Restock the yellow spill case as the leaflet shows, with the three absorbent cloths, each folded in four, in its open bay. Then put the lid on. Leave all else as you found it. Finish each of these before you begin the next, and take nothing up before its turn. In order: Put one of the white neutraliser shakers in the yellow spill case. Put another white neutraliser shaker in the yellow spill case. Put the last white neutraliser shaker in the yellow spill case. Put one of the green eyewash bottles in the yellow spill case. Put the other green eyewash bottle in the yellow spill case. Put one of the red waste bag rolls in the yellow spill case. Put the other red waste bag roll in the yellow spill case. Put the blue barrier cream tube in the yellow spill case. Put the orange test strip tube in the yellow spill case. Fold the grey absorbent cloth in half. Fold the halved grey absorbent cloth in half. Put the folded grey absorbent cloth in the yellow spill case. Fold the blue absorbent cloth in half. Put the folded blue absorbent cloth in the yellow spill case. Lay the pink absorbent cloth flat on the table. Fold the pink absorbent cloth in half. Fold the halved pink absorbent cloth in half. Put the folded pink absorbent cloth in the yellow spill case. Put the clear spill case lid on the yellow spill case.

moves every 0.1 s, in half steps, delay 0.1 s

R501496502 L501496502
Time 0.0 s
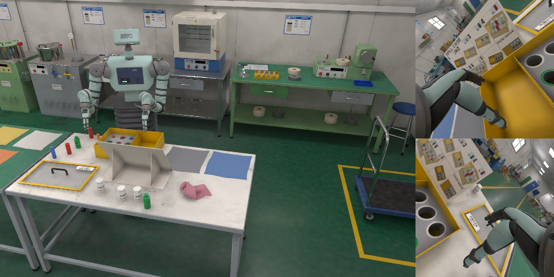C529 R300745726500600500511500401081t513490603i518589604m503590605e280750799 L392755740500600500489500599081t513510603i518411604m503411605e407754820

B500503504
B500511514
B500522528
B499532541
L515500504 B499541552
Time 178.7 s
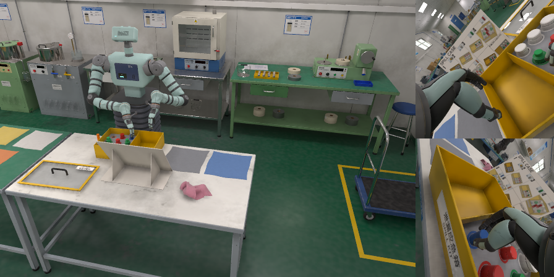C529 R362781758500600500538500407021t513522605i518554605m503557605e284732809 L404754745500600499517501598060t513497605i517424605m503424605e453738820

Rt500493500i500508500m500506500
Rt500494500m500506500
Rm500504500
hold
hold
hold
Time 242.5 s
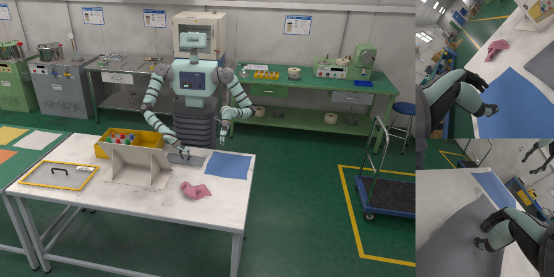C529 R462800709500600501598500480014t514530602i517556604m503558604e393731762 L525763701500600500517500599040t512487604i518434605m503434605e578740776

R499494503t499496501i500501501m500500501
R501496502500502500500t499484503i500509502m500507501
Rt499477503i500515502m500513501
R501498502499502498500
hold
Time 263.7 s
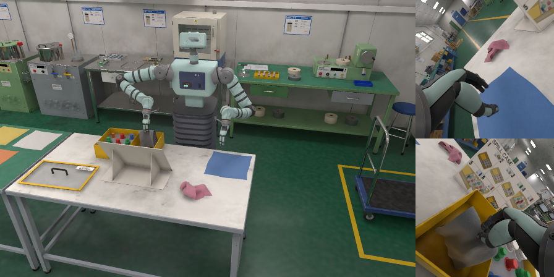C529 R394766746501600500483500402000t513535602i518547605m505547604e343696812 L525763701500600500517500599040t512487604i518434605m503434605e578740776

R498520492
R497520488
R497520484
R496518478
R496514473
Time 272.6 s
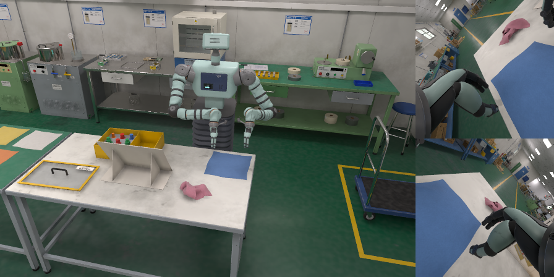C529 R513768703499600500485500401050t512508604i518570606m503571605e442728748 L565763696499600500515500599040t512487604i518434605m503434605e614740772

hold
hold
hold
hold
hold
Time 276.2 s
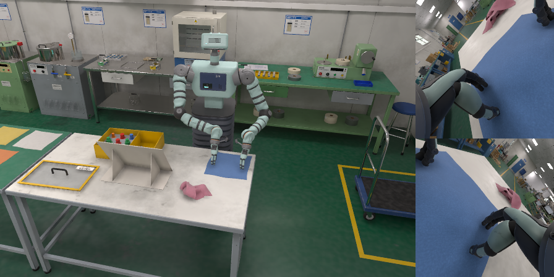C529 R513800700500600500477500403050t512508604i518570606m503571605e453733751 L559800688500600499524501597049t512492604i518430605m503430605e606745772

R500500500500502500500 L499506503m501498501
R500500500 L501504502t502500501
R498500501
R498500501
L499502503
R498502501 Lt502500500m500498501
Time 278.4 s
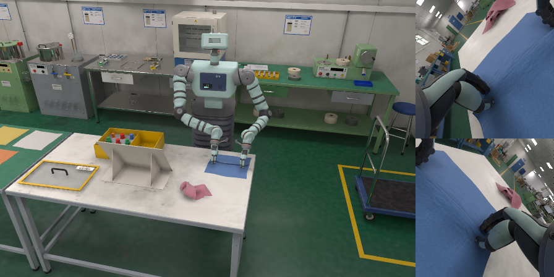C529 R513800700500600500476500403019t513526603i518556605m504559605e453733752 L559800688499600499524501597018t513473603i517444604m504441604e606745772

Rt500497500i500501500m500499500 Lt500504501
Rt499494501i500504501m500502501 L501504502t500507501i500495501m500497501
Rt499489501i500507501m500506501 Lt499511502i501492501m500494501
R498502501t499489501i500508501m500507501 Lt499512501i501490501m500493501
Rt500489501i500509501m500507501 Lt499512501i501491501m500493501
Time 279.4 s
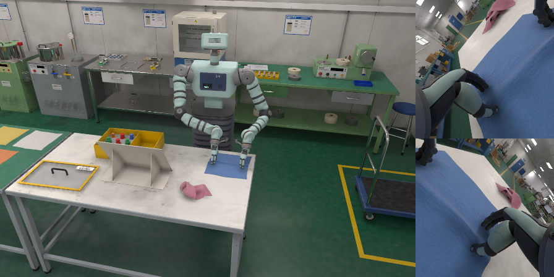C529 R513800700500600500476500403043t512511604i518566605m503567605e453733752 L559800689500600499524501597042t512488604i518434605m504433605e606745772

Rt502529493i499482496m500490498 Lt502472494i500517497m500509499
Rt503532489i499479494m500489497 Lt503467490i499521495m500511498
Rt502522492i500485496m500490498 Lt503477492m500510498
Rt501506499i500495500m500495500 L499502503t501492498i500507499m500506500
R499500503t499497503i500499501m500499501 Lt500500501i500503500m500503501
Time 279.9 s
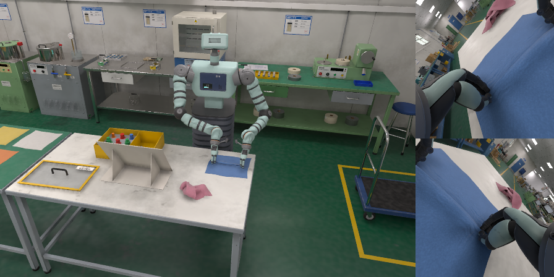C529 R513801700500600500476500403001t515539598i517550603m504554603e453733752 L559801688500600499524501597003t514463599i517449603m504446603e606745772

Rt499494503i500500501m500500501 L499504503t500503502i500501500
R498502501t499494503i500500501m500499501 Lt499504502i500501500
Rt499493503i500501501m500500501 Lt499506503i500500501m500499501
Rt499494502i500502501 Lt499506502i500499501
Rt500492502i500506501m500503501 Lt499509503i500495502m500496502
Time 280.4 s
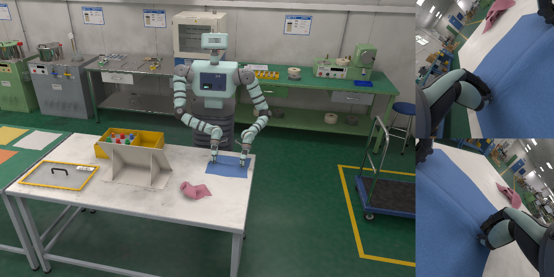C529 R513801700500600500476500403007t513532602i517550603m504553603e453733752 L559801688499600499524501597005t513466602i517450604m504447604e606745772

Rt500488502i501509502m500506502 Lt499514503i501491502m500494502
Rt500488502i501510502m500506502 Lt499515503i501490502m500493502
R498504501t500488502i501509502m500506502 Lt500516503i501489502m500493502
Rt500490501i500508501m500505501 Lt500515502i500489502m499493502
Rt500491501i500507501m500505501 L502506499t500514501i500490501m499494501
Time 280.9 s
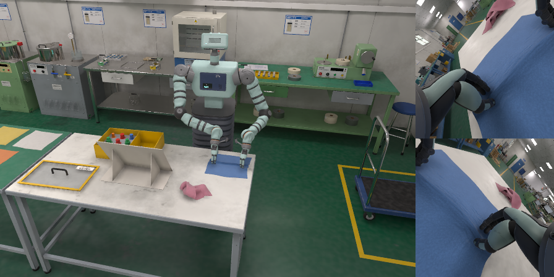C529 R513800700500600500476500403025t513521604i518558605m504559605e453733752 L559800689499600499524501597024t513478604i518442605m504441605e606745772

R497504499i500506501 L503506501
Lt500508500
Rm499502501
Rt500501500i500501500m500501500 L501504502t500499500i501499500m500499500
Rt501515497i500491498m500496499 Lt501484498i500508498m500504499
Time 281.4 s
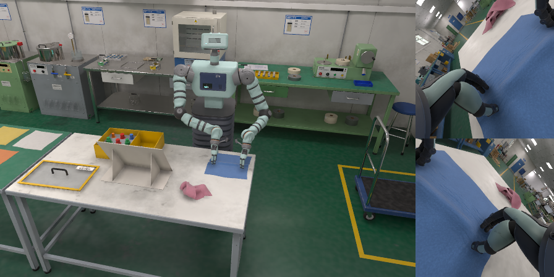C529 R513800700500600500476500403033t513515605i517561605m504562605e453733752 L559800689500600499524501597036t513487604i517437605m503438605e606745772

Rt502527492i500483495m500491497 Lt502472493i500517496m500509498
Rt503534487i500479493m500489496 L500504500t503465488i500522494m500511497
R498500501i499484494m500490497 Lt503473489i500517494m500510497
R499498503t501513495i499491497 Lt501486494m500507499
R497500504t501509497i499492498m500496500 L500500504t500491497i499508498
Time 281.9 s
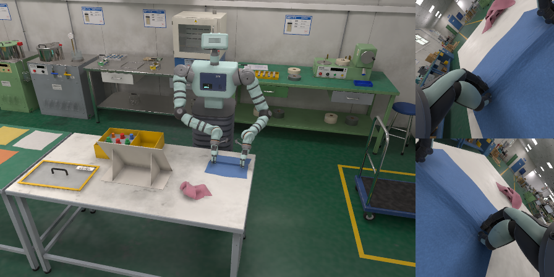C529 R513801700500600500476500403000t514537599i517549602m504551602e453733752 L559801688500600500524500597000t515462599i518452602m503447602e606745772

Rt501504499i500495499m500499501 L500502504t500497500i499505500m500503501
R496502502t500500501i500496500m500499501 Lt499501501i499503500
Rt500498502i500498500m500500501 Lt499502502i500502500
Rt500497502m500500501 Lt499503502i500501500m500501501
R498504501t500495502i500502501m500501501 Lt499506503i500498501m500499501
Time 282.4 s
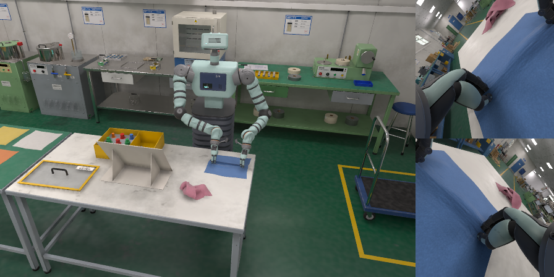C529 R513801700500600500476500403002t514535602i517548603m504550603e453733752 L559800689499600499524501597002t514465602i517452604m503450604e606745772

Rt499492503i501504502m500502502 L501506502t499508503i500496502
Rt499492502i501505502 L501504502t499508503i500495502m500498502
R498502501t499497501i500504501m500502501 Lt499503501i500497501m500498501
Rt501506498i500498499m500499500 Lt500495499i500502499m500501500
Rt502515495i500492498m500496499 Lt501490497i500506498m500503499
Rt502516494i500491497m500495499 Lt501492498i500505499
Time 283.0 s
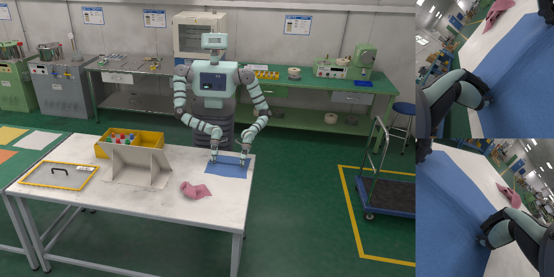C529 R513801700500600500476500403004t513533603i517549604m504551604e453733752 L559800689499600499524501597004t513467603i517451604m503449604e606745772

Rt502521490i499487495m500494498 Lt501487495i500508497m500504499
Rt502523488i499486493m500492497 Lt502481491i499512495m501506498
Rt503524487i499485493 Lt503476487i499516493m501508497
Ri499484492m500492496 Lt503475486i499516492
Rt503524486m501491496 Li500516492m500508497
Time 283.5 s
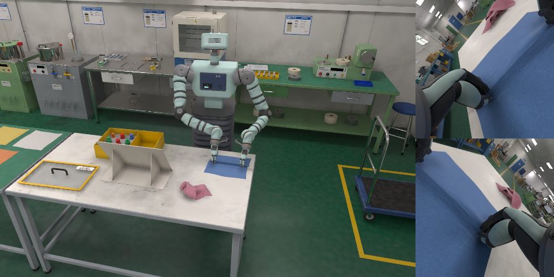C529 R513801700500600500476500403000t514536602i518547604m503549604e453733752 L559800689499600499524501597000t513464603i517453604m504452604e606745772

Rt502525486 Lt504475486i500517492
Ri496484493
Rt501525486 Lt505474485m500508496
hold
R496504502i499483492m500491496 L501506502
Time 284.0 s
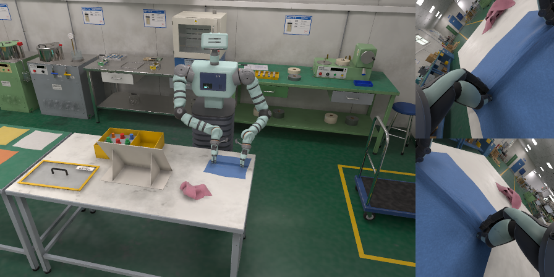C529 R513801700500600500476500403000t513536602i517547604m504549604e453733752 L559800689499600499524501597000t513464602i516453604m503453604e606745772

hold
hold
Rm500491496
hold
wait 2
R498496501 L501498502
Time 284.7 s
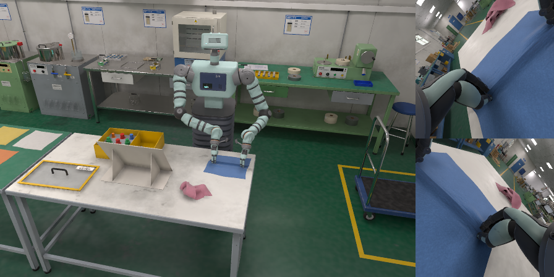C529 R513800700500600500476500403000t514536602i518547604m504549604e453733752 L559800689499600499524501597000t513464602i517453604m503453604e606745772

R498486501 L501488502
R498470501m500491496 L500472500
R499458503 L498456501
R499448503 L499446503
R497444504t503526486i498482492e487490491 L499442503i500517492
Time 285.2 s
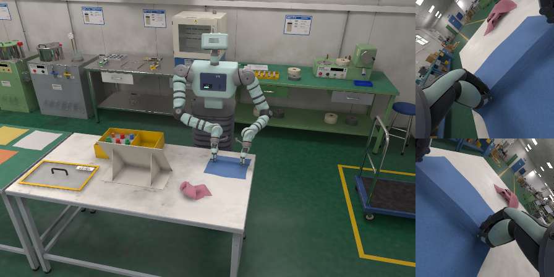C529 R513794700500600500476500403000t514536602i518547604m504548604e450733751 L559794688500600500524500597000t513464602i517454604m503453604e608744772

R499442503e489488490 L497442504
R499440503t503526485i498482491m500491496e491490491 L498440501
R496436502t503527485i498481491m500490496 L496434502m501508496
R495434503 L494430505
R493434503m500490495 L492432506
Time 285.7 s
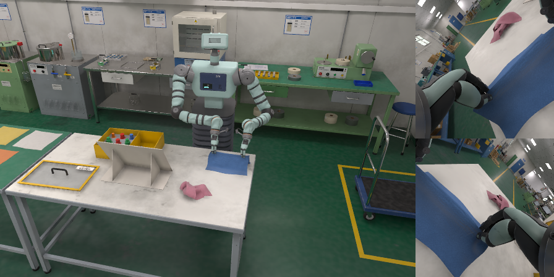C529 R513777700500600500476500403000t514536603i518547605m504548605e447730749 L559777689500600500524500597000t513464602i517454604m503453604e610742769

R491438504t503528484m500489495 L490440507i500518491
R489452505e491494495 L488454508
R488470508i497481490 L487470511
R485482510500498500500 L486482511
R481488511 L483488515502498499500
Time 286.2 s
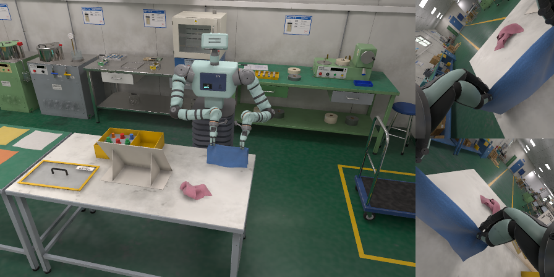C529 R510765701500600500476500403000t514536603i519547605m503548605e444730749 L556765690500600500524500597000t513464602i517454604m503453604e610741766

R476490516500498500500 L476490520
R472492520 L471490523500498500500
R469492524500498500500 L467492525500498500500
R466492525 L465494528499498498500
R461494530501498502500e459502517 L460492532
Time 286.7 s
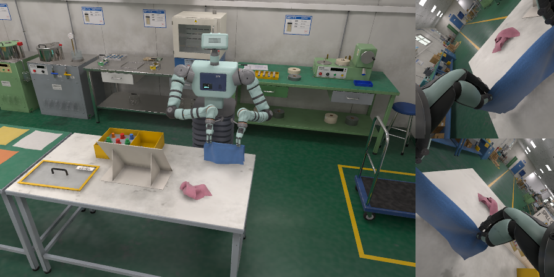C529 R503763706501600500478500402000t514536603i519546605m503548605e437732753 L549763696500600500522500598000t513464602i517454604m503453604e604744767

R456494532501496502500 L457492536500498500500
R453494536 L454494538
R449496538500498500500 L449496542502498499500
R447496541 L446496546502498499500
R443496543500498500500e441496535 L443494547500498500500
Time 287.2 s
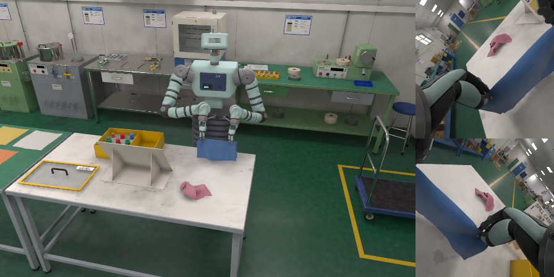C529 R490762715500600500481500402000t514536603i519546605m503548605e423733761 L537762706501600501520499598000t513464602i517454604m503453604e593750770

R440496546e435488536 L441496548500498500500
R438496547501498502500 L439496549500498500500
R441496544 L443496547500498500500e451512517
R448498540 L449498542e465504506
R460498532501498502500 L461498534e480500494
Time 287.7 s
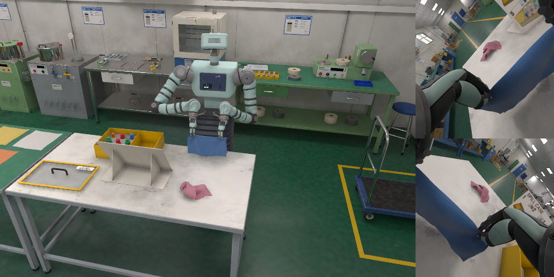C529 R473761727500600500482500402000t514536603i519546605m503548605e405729772 L520762719501600500518500598000t513464602i517454604m503453604e580754774

R473498522 L475498523501498502500e486500494
R487498511 L488498512
hold
hold
hold
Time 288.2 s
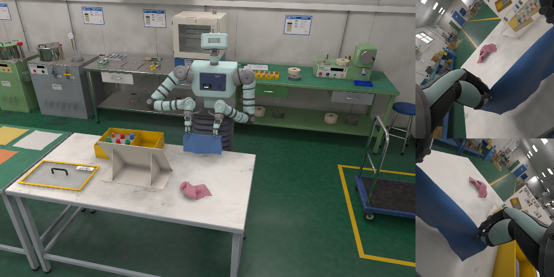C529 R468762731500600500483500401000t514536603i519546605m503548605e401726775 L515762723501600501517499599000t513464602i517454604m503453604e578754774

hold
hold
R504496503 L504498503
R505496502
hold
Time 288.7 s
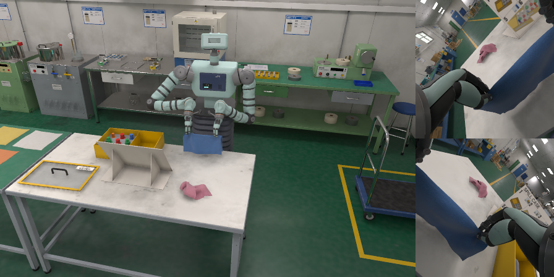C529 R469761731500600500483500401000t514536603i519546605m503548605e402727775 L515762723501600501517499599000t513464602i517454604m503453604e578754774

hold
hold
hold
R501498502
hold
hold
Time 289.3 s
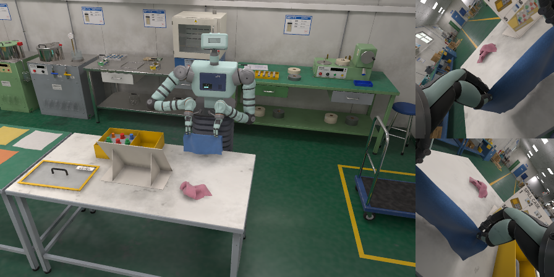C529 R469762731499600500483500401000t514536603i519546605m503548605e402727775 L515762723500600501517499599000t513464602i517454604m503453604e578754774

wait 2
R500504500 L502504499
R501512497 L501512497
R501520493 L499518494
R499526489 L498524487
R498526486 L498528481
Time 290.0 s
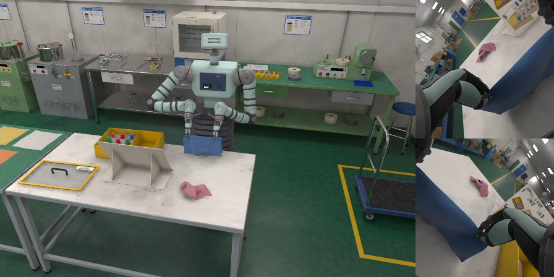C529 R468766729499600500483500401000t514536603i519546605m503548605e402727776 L515767721501600501517499599000t513464602i517454604m503453604e581753772

R497526479 L498526477
R495524471 L497520470
R494520465 L494518465e506488466
R494518465499500498500 L494518465
R494518465 L495518467
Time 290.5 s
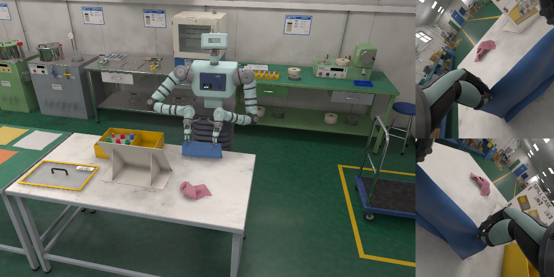C529 R467774720500600500483500401000t514536603i519546605m503548605e402726773 L514774712501600501517499599000t513464602i517454604m503453604e582751765

R496522469e503494483 L496522469
R497524470e506496484 L495526471
R496528473e508500489 L497528475
R495530476500500500500 L497528475
R495530476 L497530475502500499500
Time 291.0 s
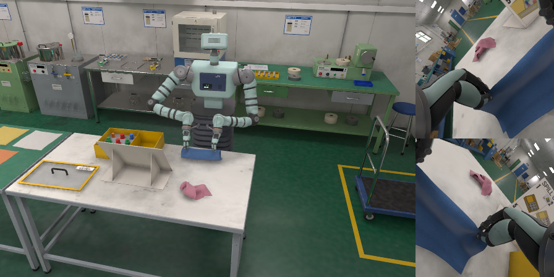C529 R465782712500600500483500401000t514536603i519546605m503548605e404726770 L512782703501600501517499599000t513464602i517454604m503453604e582748759

R496530473504500498500 L496530473504500498500
R495528471510500497500 L496530473511500499500
R495528471517500498500 L495528471517500498500
R497528470521500497500 L495528471519500498500
R495528471520500495500 L495528471519500498500
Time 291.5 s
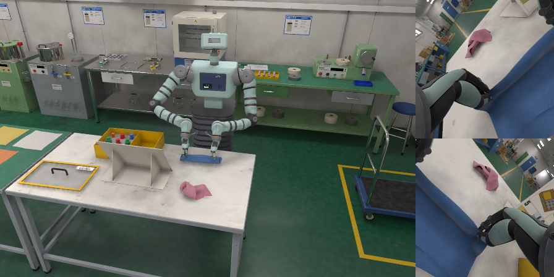C529 R464791704502599513483513402000t514536603i519546605m503548605e409725764 L511791695503599513517487598000t513464602i517454604m503453604e577746752

R496524473516500497500 L495524476516500497500
R496520478514500498500 L497520479514500498500m501509496e478480468
R498514486513500498500 L498514483513500498500e483482473
R499508489506500499500 L499508489508500498500
R500504496502500499500
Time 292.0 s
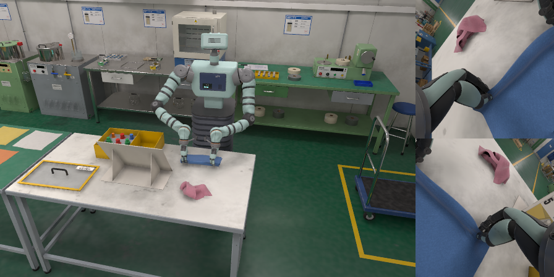C529 R463797698504597525484526405000t514536603i519547605m503548605e414724758 L510797690505596526516473595000t514463602i517454604m504452604e572741745

hold
hold
R499496494 L501500493t503475486m500509496
R498496487t502521489i498486493m501492496 L499500485t502482491i500512494m500506497
R498496486t499502498i498499498m501502499 L498496486t500500499i500499499m499497500
